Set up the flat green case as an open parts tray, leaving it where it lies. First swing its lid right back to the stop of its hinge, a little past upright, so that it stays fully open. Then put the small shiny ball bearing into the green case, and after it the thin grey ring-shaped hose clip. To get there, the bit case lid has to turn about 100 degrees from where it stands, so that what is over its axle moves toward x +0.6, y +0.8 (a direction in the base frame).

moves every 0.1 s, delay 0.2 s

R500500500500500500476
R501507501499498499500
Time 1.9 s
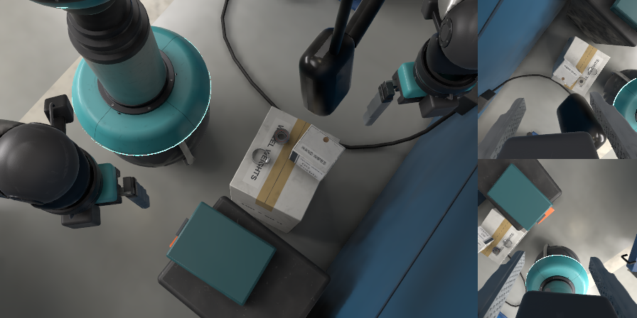C576 R456659276500600500401500488080e391594294 L557665311499600500401499487080e552609378

R502518501498494499500
R503530502496489498500
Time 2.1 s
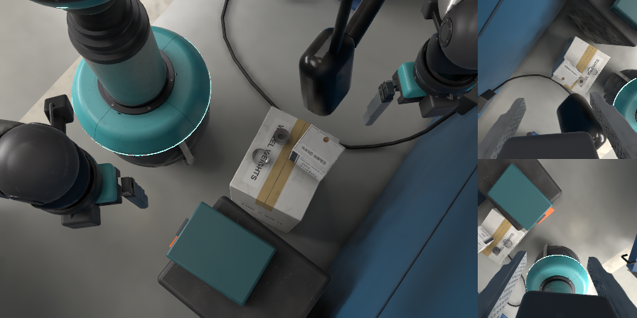C576 R456660276501600499401501487066e390595294 L557665311499600500401499487080e552609378

R504540503495485497500
R504545503495484496500
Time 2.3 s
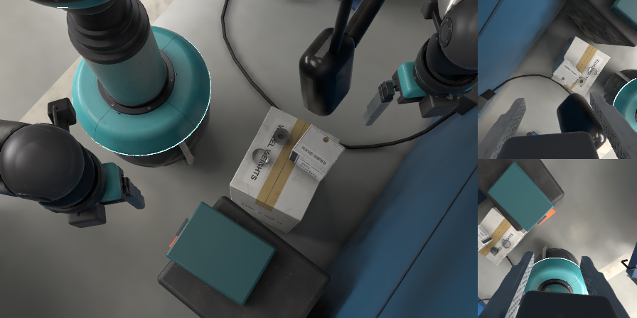C576 R457666277502600497402501479056e390597293 L557665311499600500401499487080e552609378

R504547503494483496500
R505547504494483496500
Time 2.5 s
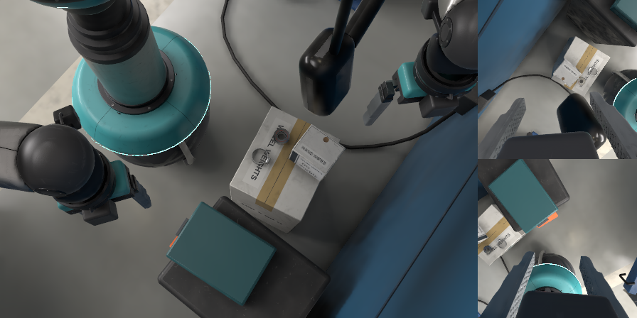C576 R457676277506600493406503467056e389603292 L557665311499600500401499487080e552609378

R505546504494483496500
R505546503494483496500e502523498
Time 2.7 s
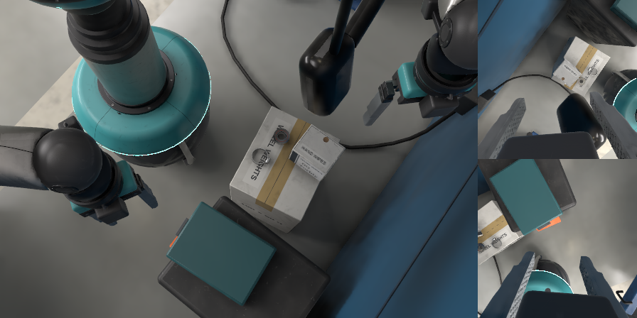C576 R459687278509599490411504455056e388608291 L557665311499600500401499487080e552609378

R505547503494484496500e503522498
R506547504494484496500e504525500
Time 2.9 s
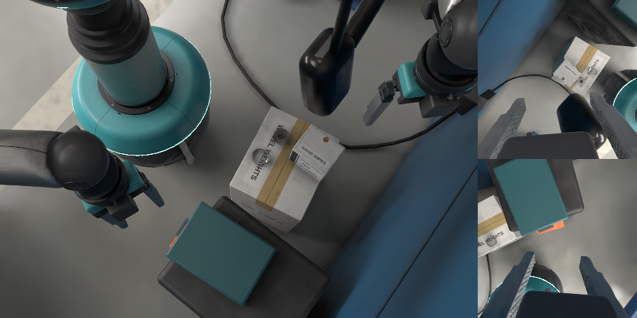C576 R460697279514598487418504443056e388613290 L557665311499600500401499487080e552609378

R505547505494483496500e503529501
R505544504494483496500e503528502
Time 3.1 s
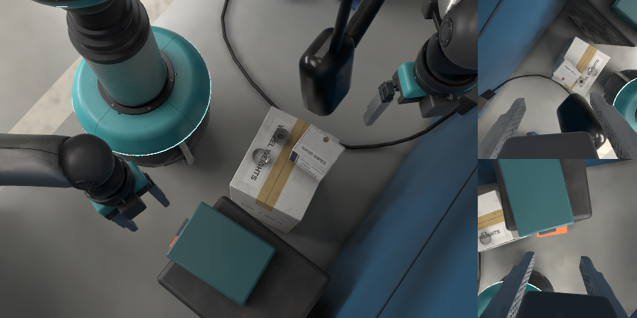C576 R461707280518597485425503433056e390619290 L557665311499600500401499487080e552610378

R505543503494484496500e502530504
R504537503495487497500e503525504
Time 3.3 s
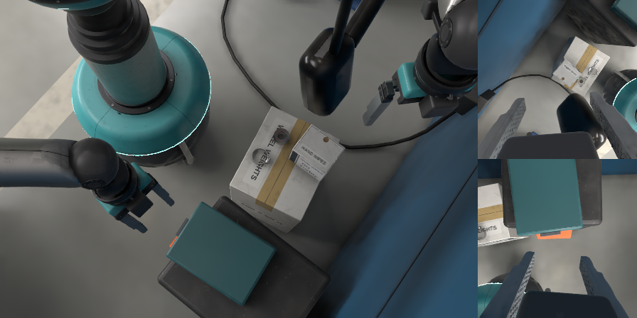C576 R462717281523596483435502424056e390625291 L557665311499600500401499487080e552609378

R503525503497491498500e502518504
R502513501498496499500e502509502
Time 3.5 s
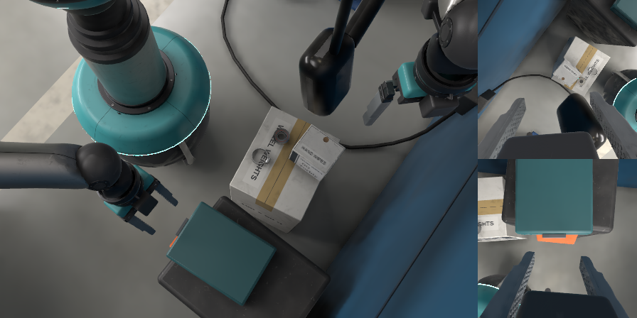C576 R463726282527595482443501417056e391631292 L557665311499600500401499487080e552609378

R500505500499499499500e499504501
hold
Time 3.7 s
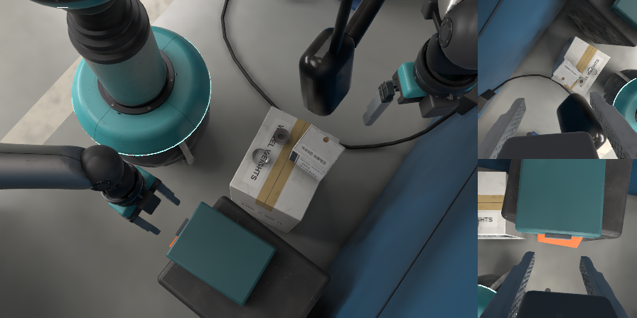C576 R463729282529594482447500415056e391633292 L557665311499600500401499487080e552609378

hold
L501501499499500500460
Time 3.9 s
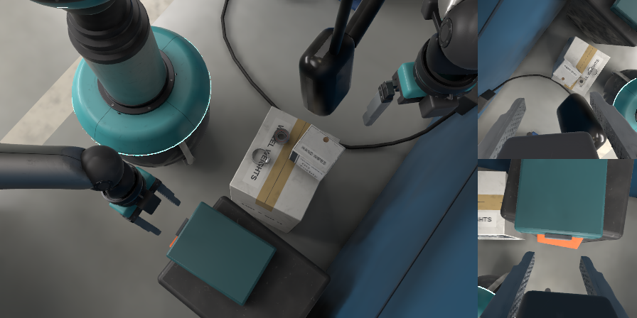C576 R463729282529594482447500415056e391633292 L557665311499600500401499487080e552609378

L504508496496500500500e501535499
Re501499500 L508516492494499500500e501552499
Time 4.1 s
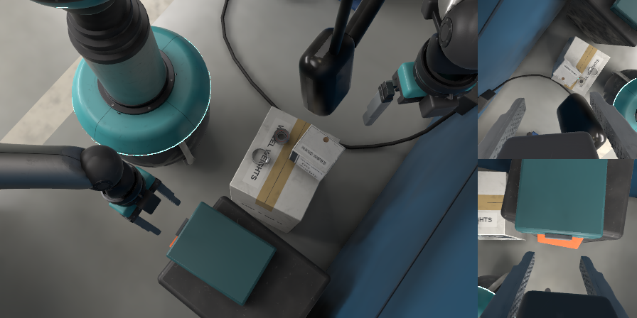C576 R463729283529594482447500415056e391633292 L557665311499600500401499487077e552610378

L511524488491498501500e497548499
R501498499 L517533482486497501500e492546505
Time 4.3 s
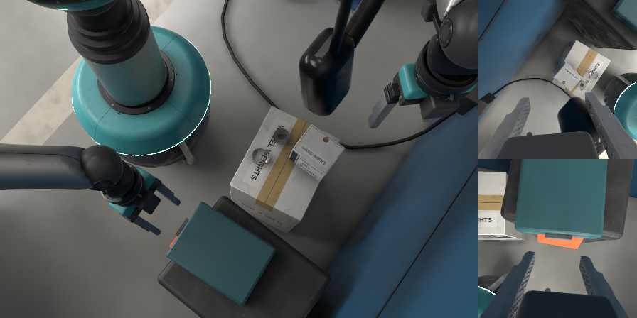C576 R463729283529594482447500415056e391634292 L559668309499600495401498486060e552622378

L520544478482497501500e489548508
L523545477481496501500
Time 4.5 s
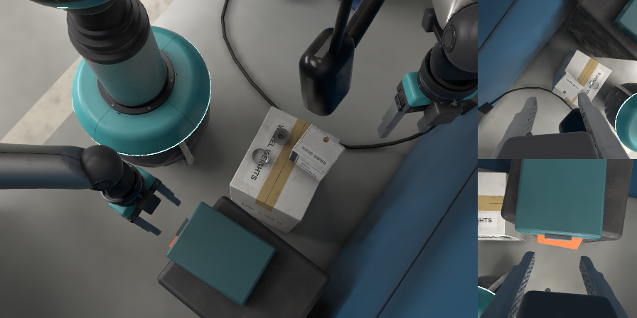C576 R463729283529594482447500415056e391633292 L562675306497599485401495485042e550632379

L522542479481496500500
L501499499499500499500
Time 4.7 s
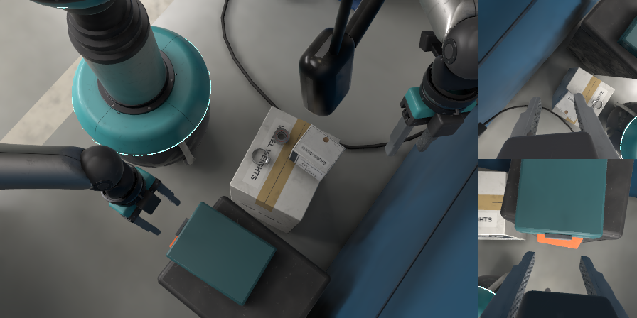C576 R463729282529594482447500415056e391633292 L565683302496597475402492483040e548639380

hold
hold
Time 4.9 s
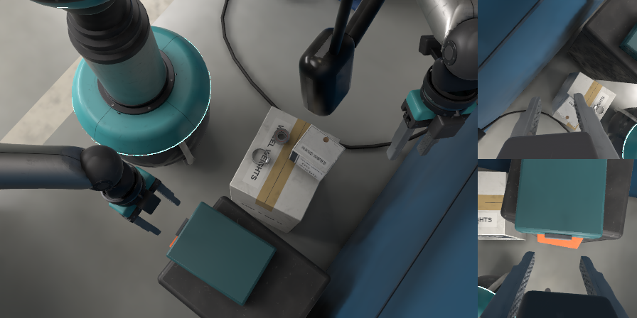C576 R463729282529594482447500415056e391633292 L565683302497597474402493483040e548639380

L500499499
hold
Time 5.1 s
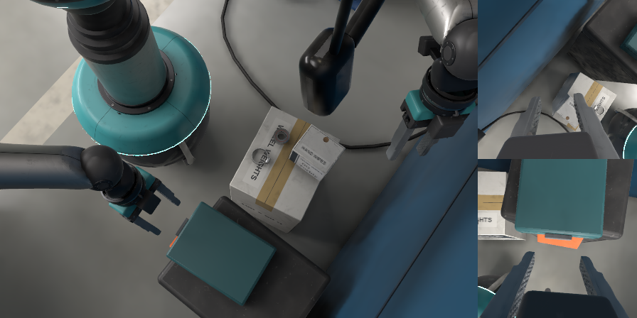C576 R463729282529594482447500415056e391633292 L565683302497597474402493483040e548639381

L500500500
L498504501498500500500
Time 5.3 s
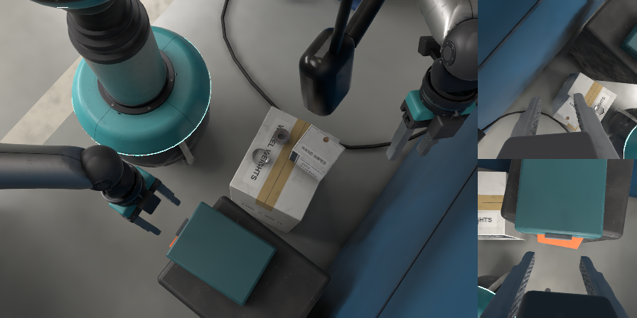C576 R463729282529594482447500415056e391633292 L565683302497597474402493483040e548639380

L497508503495500500500
L496514508493500500500
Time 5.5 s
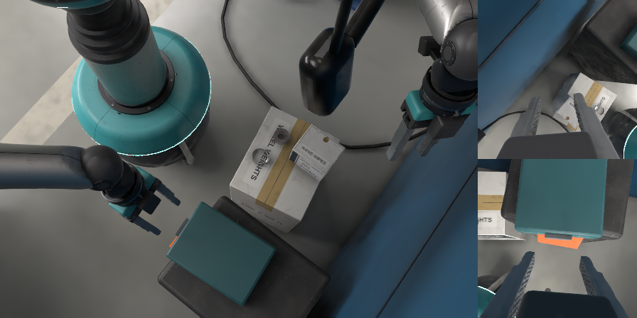C576 R463729282529594482447500415056e391633292 L565684302497596473402493483040e548640381

L495518513492499500500
L495521517490499500500
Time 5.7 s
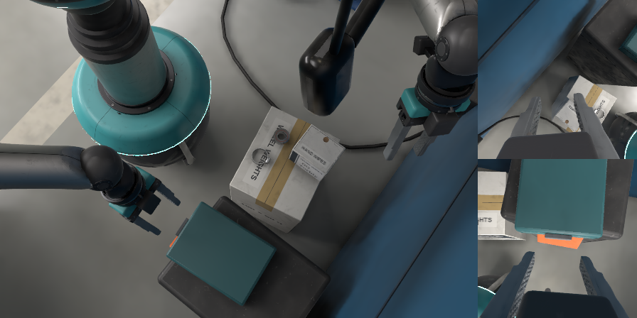C576 R463729282529594482447500415056e391633292 L564686303497595468402492483040e545646385

L497521519489499499500
L499518522490496498500
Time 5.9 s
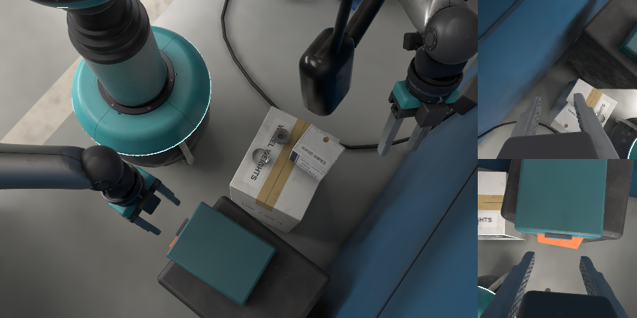C576 R463729282529594482447500415056e391633292 L563691307497592461402490483040e540653391

L501514523492494497500
L504510523495492496500
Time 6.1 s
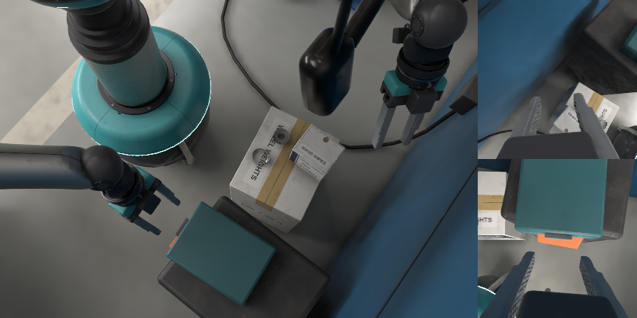C576 R463729282529594482447500415056e391633292 L563695312500589454402490481040e534659398

L507507524496490495500
L509504525497489495500e477507523
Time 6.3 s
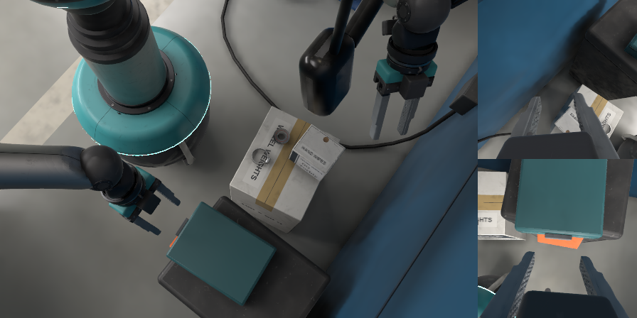C576 R463729282529594482447500415056e391633292 L564697317505587450403492476040e528663403

L510502526497488495500e478505521
L510501526498488495500
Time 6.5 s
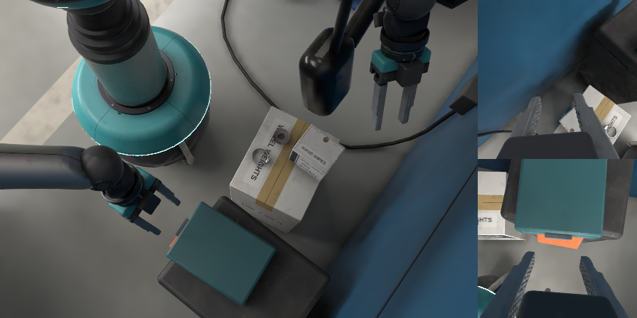C576 R463729282529594482447500415056e391633292 L566698323513585449405495468040e523665408

L511500527498488494500
L512498529498488494500
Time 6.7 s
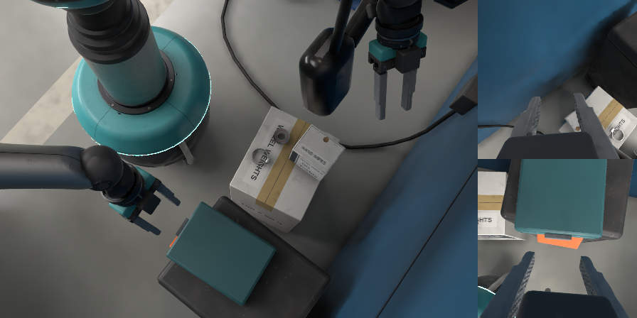C576 R463729282529594482447500415056e391633292 L568699328521583449409498459040e518666412

L512498530498487494500
L512499528497488494500
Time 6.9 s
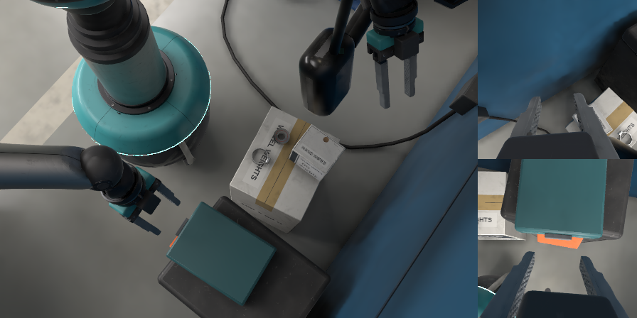C576 R463729282529594482447500415056e391633292 L571698335529581450413501451040e513667416

L510499525498490495500
L506499515499494497500
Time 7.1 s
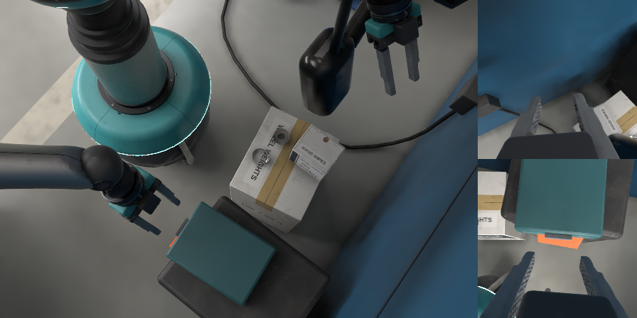C576 R463729282529594482447500415056e391633292 L573698341538579451418504443040e508668419

L502500505
L501500501500499500500
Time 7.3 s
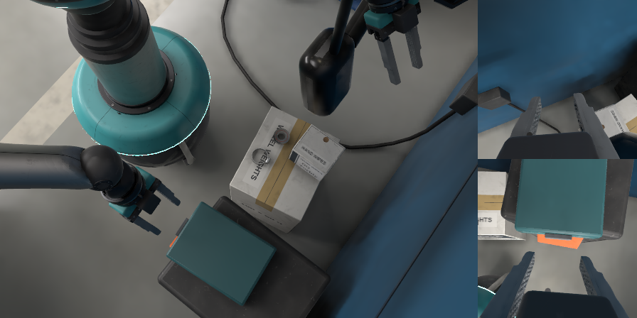C576 R463729282529594482447500415056e391633292 L575698345542577453421505439040e505668420

L500500500
hold
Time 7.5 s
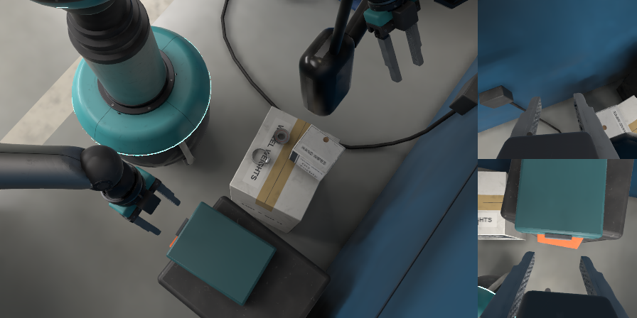C576 R463729282529594482447500415056e391633292 L575698345542577453422505438040e504669420

hold
hold
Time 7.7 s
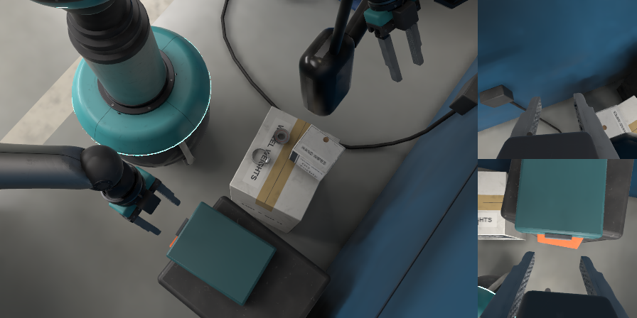C576 R463729282529594482447500415056e391633292 L575698345542577453422505438040e504669420

L503499510499496498500
L506498520498491496500
L505496526498489496500
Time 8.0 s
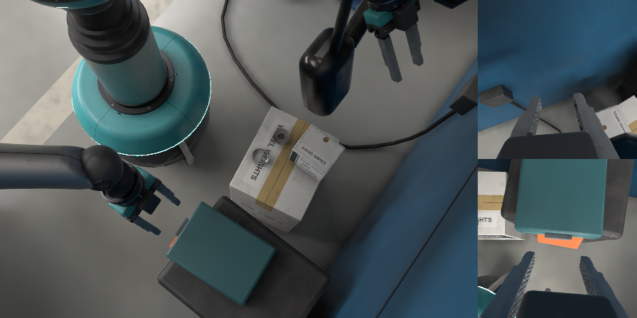C576 R463729282529594482447500415056e391633292 L575698345543577453422506438040e503669420

L503493527497490497500
L498491526497492500500
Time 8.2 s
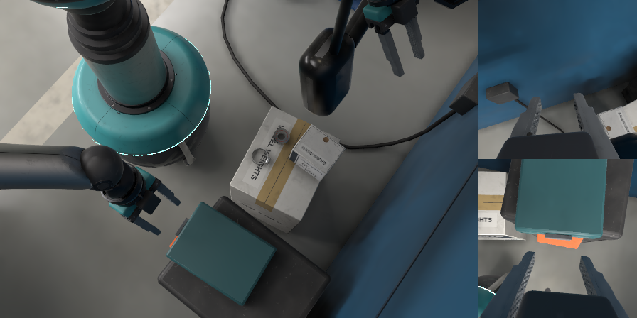C576 R463729282529594482447500415056e391633292 L576697351549575456427507431040e498670421

L491488524497494503500
L482484522496498508500
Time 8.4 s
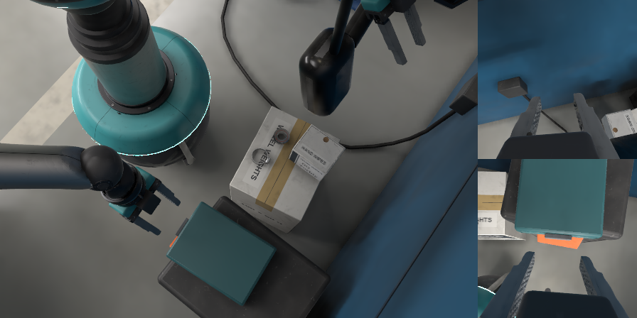C576 R463729282529594482447500415056e391633292 L576695357553573458433506426040e494669424

L475481520495501512500
L470478517495503514500e493487514
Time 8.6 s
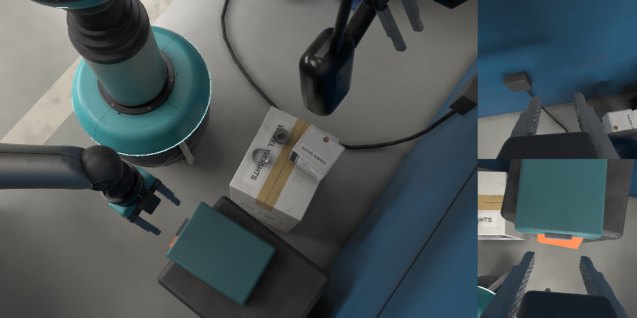C576 R463729282529594482447500415056e391633292 L574693362552574458435502424040e491667427

L466477515496504515540e493495506
L462479511495504515500e494501500
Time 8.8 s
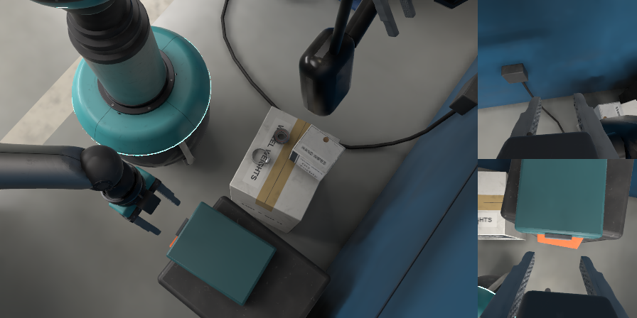C576 R463729282529594482447500415056e391633292 L568688366545577454435493424040e490663430

L461482507495504516500e496500501
L462488502495504518500e500496503
